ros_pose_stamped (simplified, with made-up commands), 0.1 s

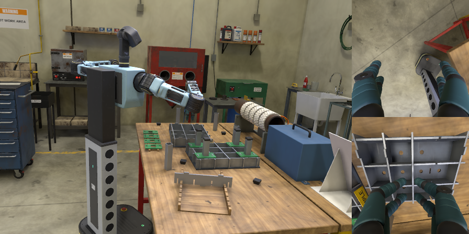R 430 -221 152, 5 1 -100, 63 78 4, 15, tips 19 -15 131, 19 16 131, -19 16 131, -19 -15 131. L 272 509 232, 0 0 -100, 41 -91 0, 112, tips 19 66 131, 19 -66 131, -19 -66 131, -19 66 131. Base. Camera -868 -1456 619, 67 70 -25, 74 -68 6
right_pose: {position: {x: 0.4304, y: -0.2210, z: 0.1516}, orientation: {x: 0.334, y: 0.942, z: 0.014, w: 0.023}}
right_gripper: {position: 0.0149}
right_thumb: {thumb_x: 0.0185, thumb_y: -0.0154, thumb_z: 0.1308}
right_index: {index_x: 0.0186, index_y: 0.0157, index_z: 0.1309}
right_middle: {middle_x: -0.0186, middle_y: 0.0159, middle_z: 0.1309}
right_ring: {ring_x: -0.0186, ring_y: -0.0153, ring_z: 0.1306}
left_pose: {position: {x: 0.2723, y: 0.5087, z: 0.2317}, orientation: {x: 0.978, y: 0.208, z: -0.001, w: 0.001}}
left_gripper: {position: 0.1117}
left_thumb: {thumb_x: 0.0186, thumb_y: 0.0661, thumb_z: 0.1311}
left_index: {index_x: 0.0186, index_y: -0.0661, index_z: 0.1310}
left_middle: {middle_x: -0.0186, middle_y: -0.0661, middle_z: 0.1310}
left_ring: {ring_x: -0.0186, ring_y: 0.0661, ring_z: 0.1310}
base: {forward: 0.0000, left: 0.0000, turn_left: 0.000}

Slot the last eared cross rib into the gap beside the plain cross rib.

right_pose: {position: {x: 0.3846, y: -0.2770, z: 0.1682}, orientation: {x: 0.339, y: 0.940, z: 0.008, w: 0.016}}
right_gripper: {position: 0.0151}
right_index: {index_x: 0.0186, index_y: 0.0160, index_z: 0.1311}
right_middle: {middle_x: -0.0186, middle_y: 0.0158, middle_z: 0.1309}
right_ring: {ring_x: -0.0186, ring_y: -0.0149, ring_z: 0.1307}
left_pose: {position: {x: 0.2721, y: 0.5084, z: 0.2321}, orientation: {x: 0.978, y: 0.208, z: -0.001, w: 0.000}}
